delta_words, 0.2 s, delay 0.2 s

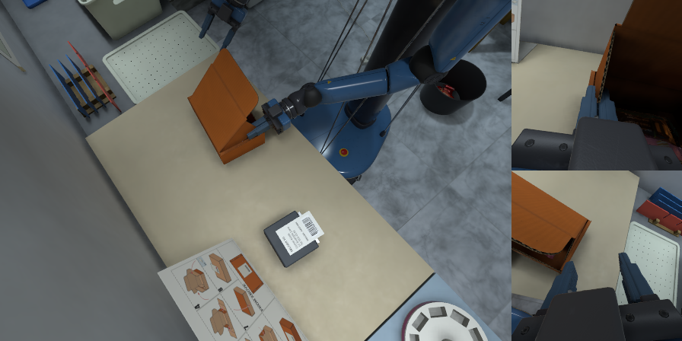R -160 638 637, -57 73 -38, -81 -43 40, 60. L -57 757 386, -86 12 -50, -51 -3 86, 6. Base. Camera 1617, -5 94 33, 100 5 0

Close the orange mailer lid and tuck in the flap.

R left 3 up 46 near 41 tipaway 22 ccw 21 tipright 4 L right 0 tipaway 0 close 6 B500500500
